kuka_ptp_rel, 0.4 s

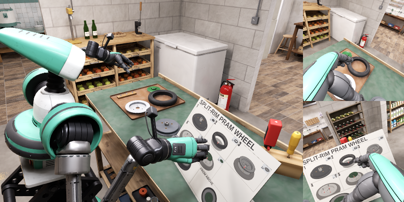R joints -15 37 77 139 79 -77 61, 377 -437 1057, 64 53 -56, 68 -73 9, 96, tips 15 -12 123, 21 106 124, 4 106 125, -13 107 122, -28 104 102. L joints 118 56 -69 136 64 -102 141, 477 118 1128, 57 -47 -67, -62 -78 2, 96, tips 15 12 123, 21 -106 124, 4 -106 125, -13 -107 122, -28 -104 102. Torso joints 172. Base. Camera -44 -835 1523, 50 72 -48, 82 -57 0

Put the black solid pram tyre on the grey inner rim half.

R: PTP_REL {A1 0.00, A2 -0.04, A3 -0.02, A4 -0.26, A5 0.08, A6 0.03, A7 -0.21}
L: PTP_REL {A1 0.06, A2 -0.45, A3 -0.13, A4 -0.20, A5 -0.11, A6 -0.19, A7 0.12}
SET_base({forward 10.1, left -23.8, turn_left -0.13})
